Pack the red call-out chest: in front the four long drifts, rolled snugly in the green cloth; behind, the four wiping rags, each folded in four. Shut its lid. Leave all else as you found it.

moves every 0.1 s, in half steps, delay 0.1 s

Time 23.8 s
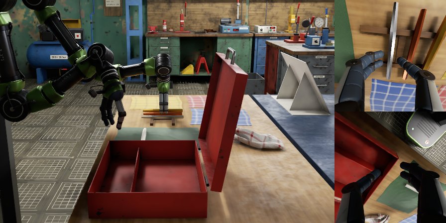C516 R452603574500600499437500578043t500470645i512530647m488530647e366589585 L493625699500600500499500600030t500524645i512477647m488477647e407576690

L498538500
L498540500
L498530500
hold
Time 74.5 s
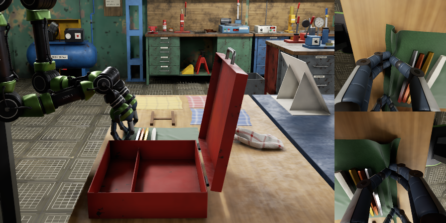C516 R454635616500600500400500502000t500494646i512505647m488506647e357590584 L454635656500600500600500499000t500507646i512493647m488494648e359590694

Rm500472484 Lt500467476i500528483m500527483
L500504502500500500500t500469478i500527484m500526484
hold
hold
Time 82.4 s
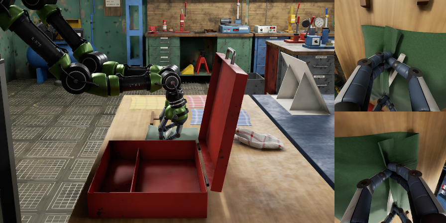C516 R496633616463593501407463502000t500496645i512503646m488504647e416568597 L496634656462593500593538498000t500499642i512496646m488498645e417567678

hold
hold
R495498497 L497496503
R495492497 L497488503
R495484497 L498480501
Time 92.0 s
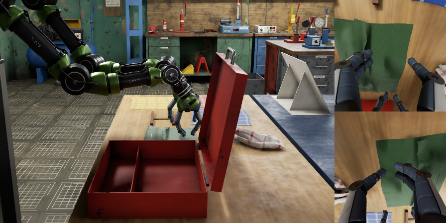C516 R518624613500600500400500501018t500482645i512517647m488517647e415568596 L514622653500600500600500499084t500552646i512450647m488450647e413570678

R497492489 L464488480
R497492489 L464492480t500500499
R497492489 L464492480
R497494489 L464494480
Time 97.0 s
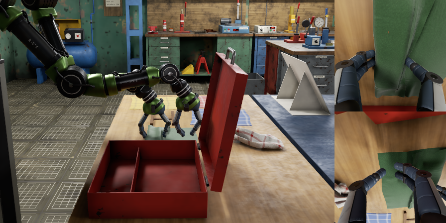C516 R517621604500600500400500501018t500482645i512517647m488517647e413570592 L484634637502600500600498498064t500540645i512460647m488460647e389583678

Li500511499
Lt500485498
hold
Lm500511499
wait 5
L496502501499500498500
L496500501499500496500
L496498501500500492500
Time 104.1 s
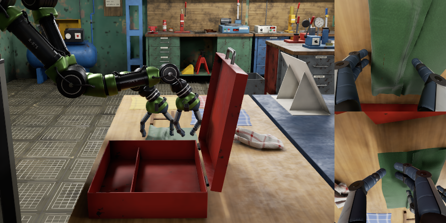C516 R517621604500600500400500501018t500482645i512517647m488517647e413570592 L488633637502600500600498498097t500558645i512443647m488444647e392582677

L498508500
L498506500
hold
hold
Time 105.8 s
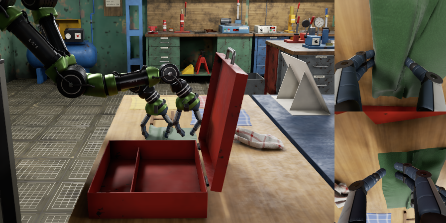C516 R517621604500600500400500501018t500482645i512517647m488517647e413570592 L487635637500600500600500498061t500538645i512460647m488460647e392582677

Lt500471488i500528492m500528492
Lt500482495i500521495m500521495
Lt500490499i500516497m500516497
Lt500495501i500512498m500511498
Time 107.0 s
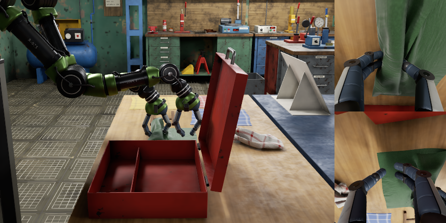C516 R517621604500600500400500501018t500482645i512517647m488517647e413570592 L487634636501600500600499498029t500522645i512476646m488476646e392582677

hold
hold
hold
hold
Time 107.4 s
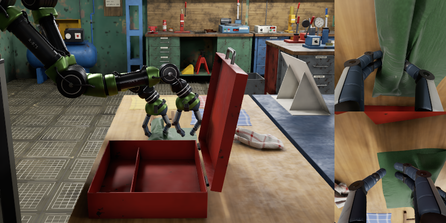C516 R517621604500600500400500501018t500482645i512517647m488517647e413570592 L487635637501600500600499498032t500524646i512475647m488475647e392582677

hold
hold
hold
hold
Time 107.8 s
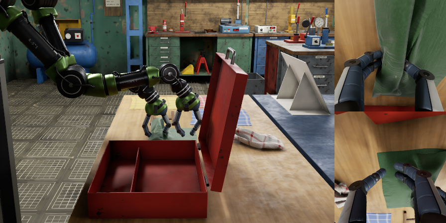C516 R517621604500600500400500501018t500482645i512517647m488517647e413570592 L487635637501600500600499498032t500524646i512475647m488475647e392582677

hold
hold
hold
hold
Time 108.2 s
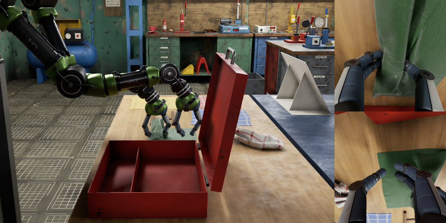C516 R517621604500600500400500501018t500482645i512517647m488517647e413570592 L487635637501600500600499498032t500524646i512475647m488475647e392582677

hold
hold
hold
hold
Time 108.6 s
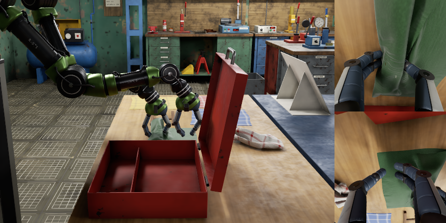C516 R517621604500600500400500501018t500482645i512517647m488517647e413570592 L487635637501600500600499498032t500524646i512475647m488475647e391582677

hold
hold
hold
hold
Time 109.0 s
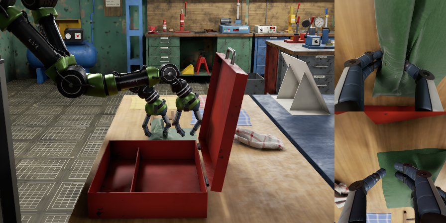C516 R517621604500600500400500501018t500482645i512517647m488517647e413570592 L487635637501600500600499498032t500524646i512475647m488475647e391582677

hold
hold
hold
hold
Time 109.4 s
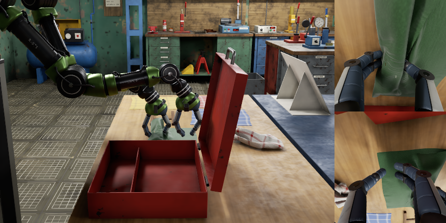C516 R517621604500600500400500501018t500482645i512517647m488517647e413570592 L487635637501600500600499498032t500524646i512475647m488475647e391582677

hold
hold
hold
hold
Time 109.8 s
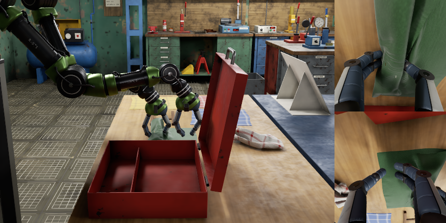C516 R517621604500600500400500501018t500482645i512517647m488517647e413570592 L487635637501600500600499498032t500524646i512475647m488475647e391582677

hold
hold
hold
hold
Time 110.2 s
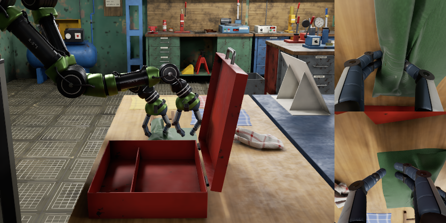C516 R517621604500600500400500501018t500482645i512517647m488517647e413570592 L487635637501600500600499498032t500524646i512475647m488475647e391582677

hold
hold
hold
hold
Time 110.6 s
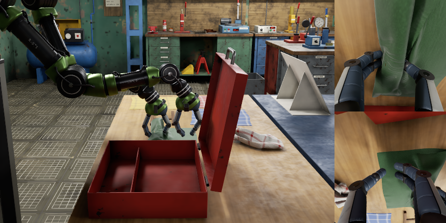C516 R517621604500600500400500501018t500482645i512517647m488517647e413570592 L487635637501600500600499498032t500524646i512475647m488475647e391582677

hold
hold
hold
hold
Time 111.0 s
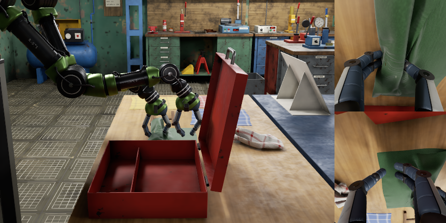C516 R517621604500600500400500501018t500482645i512517647m488517647e413570592 L487635637501600500600499498032t500524646i512475647m488475647e391582677

hold
hold
hold
hold
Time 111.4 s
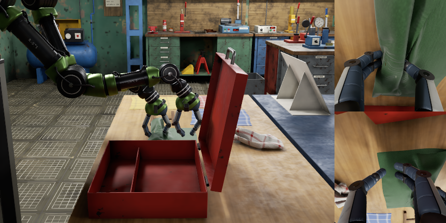C516 R517621604500600500400500501018t500482645i512517647m488517647e413570592 L487635637501600500600499498032t500524646i512475647m488475647e391582677

hold
hold
hold
hold
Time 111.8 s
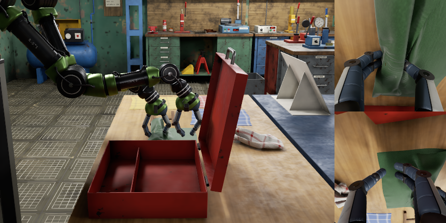C516 R517621604500600500400500501018t500482645i512517647m488517647e413570592 L487635637501600500600499498032t500524646i512475647m488475647e391582677

hold
hold
hold
hold
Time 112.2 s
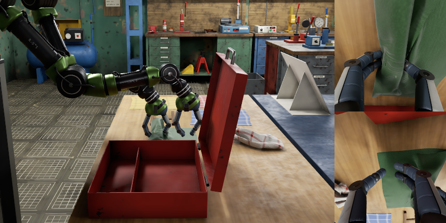C516 R517621604500600500400500501018t500482645i512517647m488517647e413570592 L487635637501600500600499498032t500524646i512475647m488475647e391582677

hold
hold
hold
hold
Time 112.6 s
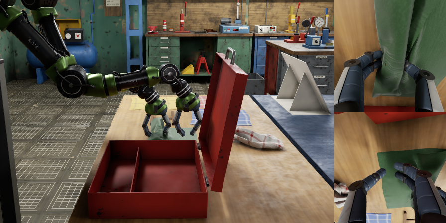C516 R517621604500600500400500501018t500482645i512517647m488517647e413570592 L487635637501600500600499498032t500524646i512475647m488475647e391582677

hold
hold
L500500502t500499500i500501500m500501500
L501496502t500503500i500498500m500497500
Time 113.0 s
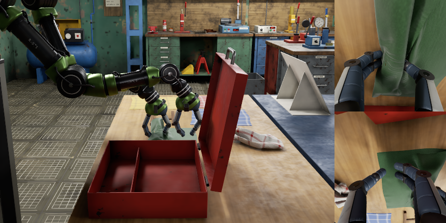C516 R517621604500600500400500501018t500482645i512517647m488517647e413570592 L487635637501600500600499498032t500524646i512475647m488475647e391582677

L503496503500500502500t500509500i500493500m500492500
L508496502t500513500i500490500m500490500
L510496501501500504500i500491500m500491500
L510496501501500504500
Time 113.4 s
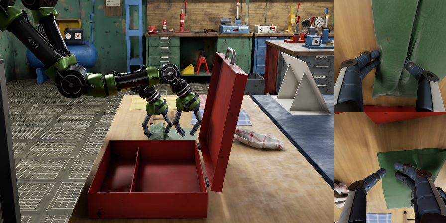C516 R517621604500600500400500501018t500482645i512517647m488517647e413570592 L487634637500600500600500498049t500533646i512468647m488467647e392581677

L510496501501500504500m500498500
L508498500499500504500i500499500
L510498501499500504500
L510496501499500506500
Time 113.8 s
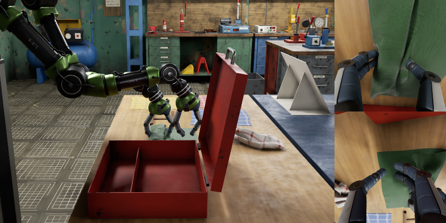C516 R517621604500600500400500501018t500482645i512517647m488517647e413570592 L489634637497600500600503498056t500537646i512464647m488464647e395580676

L510498501
L510498501501500504500
hold
hold
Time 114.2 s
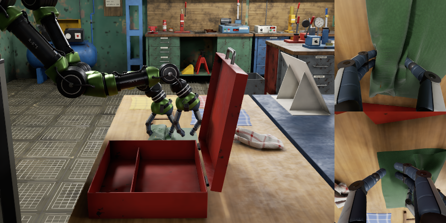C516 R517621604500600500400500501018t500482645i512517647m488517647e413570592 L491634637494600500600506498057t500537646i512463647m488462647e398579675

Li500501499m500503499
Li500502499
Lm500504499
hold
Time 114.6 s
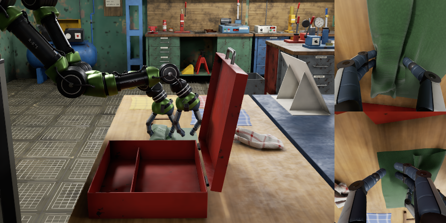C516 R517621604500600500400500501018t500482645i512517647m488517647e413570592 L491634637494600500600506498057t500537646i512464646m488462646e399578675

Lm500504500
Lt500509499i500492500m500494500
L498496501i500489500m500492500
L496494501t500508500m500492500
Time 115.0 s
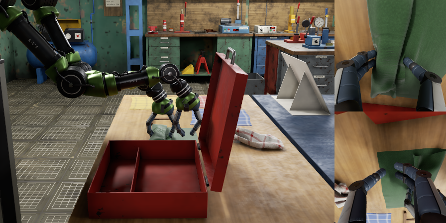C516 R517621604500600500400500501018t500482645i512517647m488517647e413570592 L491634637494600500600506498063t500541645i512461646m488461646e399578675

L492490500500500498500i500496500
L492488500499500496500m500498500
L494486500
L496486501
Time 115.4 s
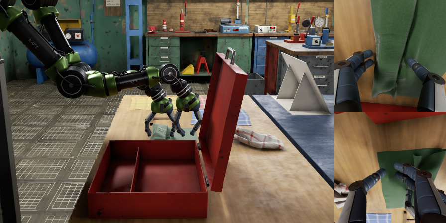C516 R517621604500600500400500501018t500482645i512517647m488517647e413570592 L491633637495600500600505498075t500546646i512454646m488455646e398579675

L498486501500500498500
L498492501500500498500
L498494501
hold
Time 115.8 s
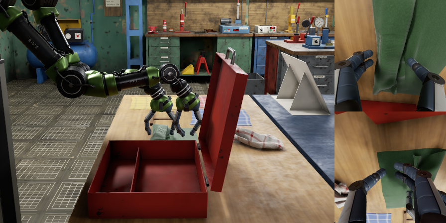C516 R517621604500600500400500501018t500482645i512517647m488517647e413570592 L491631637496600500600504498075t500547646i512454646m488455646e397579675

hold
hold
Rt500496500i500504500m500504500 L500488502500500498500t500496500i500505500m500505500
R499500504 L501474504t500488500i500513500m500512500
R502500507 L506462510500500494500m500512500
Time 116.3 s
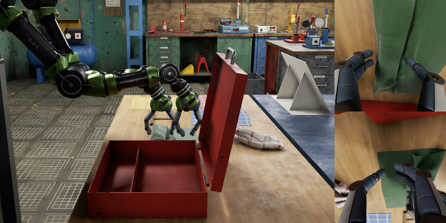C516 R517621604500600500400500501019t500481645i512518647m488518647e413570592 L491630637497600500600503498074t500546646i512455646m488455646e397579675

R504502509 L511456515500500494500t500488500i500512500m500512500
R505502512 L518464519t500488500i500512500m500512500
R505504514 L528474521t500488500i500512500m500512500
R507504514 L537484526t500496499i500502500m500503500
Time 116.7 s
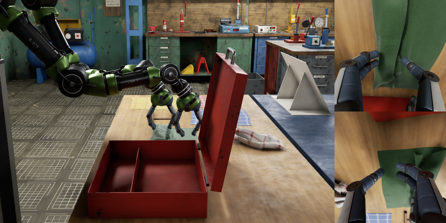C516 R518621605500600500400500501025t500478645i512521647m488521647e414569593 L492624639500600500600500498045t500531646i512470646m488470647e397579676

R507506514 L546490528t500485495i500511497m500511497
R508508517 L554492532t500498500i500501500m500501500
R508508517 L558494533t500488497i500510498m500510498
R508508517 L559494534t500503502i500500501m500500501
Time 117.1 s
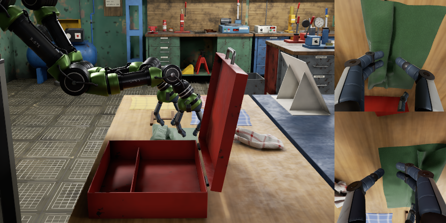C516 R519623608500600500400500501026t500478645i512521647m488521647e416568594 L499623643500600500600500498022t500519643i512479645m488479645e402577676

R508508517 L560496532t500494498i500505499m500505499
R508508518 L558498531t500506502i500497501m500497501
R510510519 L555500528i500498501
R510510519 L553506526t500505502
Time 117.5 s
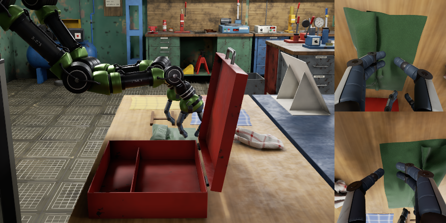C516 R521624610500600500400500501026t500478645i512521647m488521647e418566595 L509622648499600500600501498018t500517644i512482645m488482645e410572676

R510512519 L550514523
R510512519 L550520523
R510512519 L550524521
R508512517 L543524517
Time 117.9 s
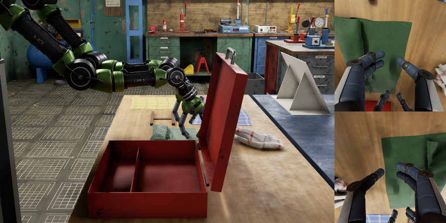C516 R523626613500600500400500501026t500478645i512521647m488521647e420564597 L518624652499600500600501498025t500522645i512480646m488479646e417566677

R507508512 L534520513
L518512509
R499500504
hold
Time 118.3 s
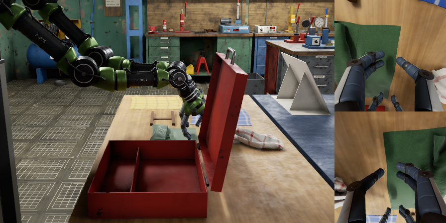C516 R525628616500600500400500501026t500478645i512521647m488521647e422561598 L525628654499600500600501498025t500522646i512480646m488479646e424560677

hold
hold
hold
R498502500 L500502500
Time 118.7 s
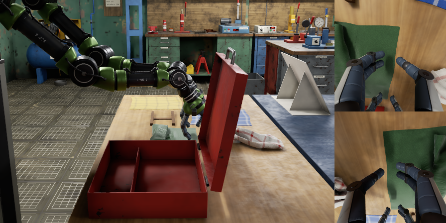C516 R524628616500600500400500501026t500478645i512521647m488521647e422561598 L525628655500600500600500498025t500522645i512480646m488479646e424560677

R500504500 L502504500
R500510500 L504508501
R500512500 L504514501
R500516500 L504516501
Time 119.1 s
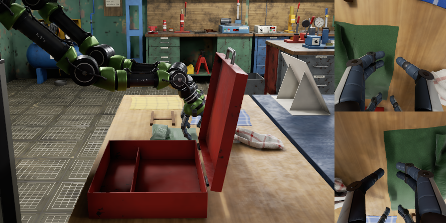C516 R525630616500600500400500501026t500478645i512521647m488521647e423561598 L526629655500600500600500498025t500522646i512480646m488479646e425559677

R500516500 L504518501
R498518500 L502518500
R496520499 L498518500
R496518499 L496516499
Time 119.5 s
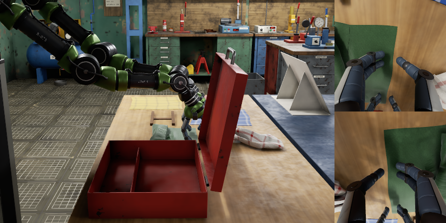C516 R525633616500600500400500501026t500478645i512521647m488521647e424560599 L527633655500600500600500498025t500522646i512480646m488479646e427557676

R496512499 L496512499
R498506500
hold
hold
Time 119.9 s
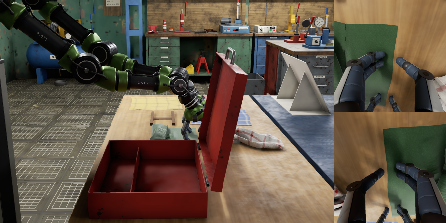C516 R525635616500600500400500501026t500478645i512521647m488521647e425559599 L527635654500600500600500498025t500522645i512480646m488479646e428555676

hold
R494502499t500503500i500496500m500496500 L494500500t500496500i500503500m500503500
R492502500t500504500i500495500m500495500 L491500502t500495500i500504500m500504500
R488502499t500504500i500495500m500495500 L487500501
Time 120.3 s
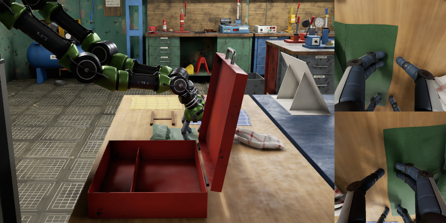C516 R525635616500600500400500501023t500479645i512519647m488520647e425558599 L527635654500600500600500498023t500520645i512481646m488480646e428555676

R488502499t500504500i500495500m500495500 L487500501t500495500i500504500m500504500
R488502499t500504500i500495500m500495500 L487500501t500495500i500504500m500504500
R488502499t500504500i500495500m500495500 L487502501t500495500i500504500
R487502501t500504500i500496500m500495500 L487502501t500495500i500504500m500504500
